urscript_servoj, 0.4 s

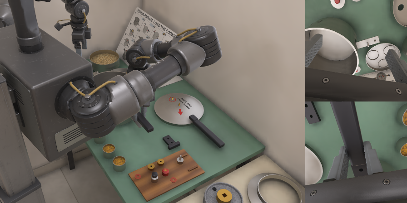R joints 104 11 -111 129 -67 -1 127, 376 -95 145, 1 1 -100, -98 20 -1, 27. L joints 130 43 -121 139 -67 17 138, 380 281 262, 0 0 -100, 69 72 0, 110. Torso joints 746. Base. Camera -277 -809 988, 56 55 -62, 72 -69 3
servoj([1.8136, 0.1898, -1.9419, 2.2479, -1.1678, -0.0236, 2.2166]) # right
rq_move(193) # right
servoj([2.2721, 0.7441, -2.1114, 2.4211, -1.1749, 0.3040, 2.4097]) # left
rq_move(0) # left
set_torso([0.746])
set_base([0.000, 0.000, 0.0000])

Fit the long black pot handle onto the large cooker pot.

servoj([1.7720, 0.1767, -1.9836, 2.2228, -1.1486, -0.0765, 2.1965]) # right
rq_move(255) # right
servoj([2.2713, 0.7440, -2.1116, 2.4221, -1.1746, 0.3025, 2.4107]) # left
set_base([0.000, 0.000, -0.0002])
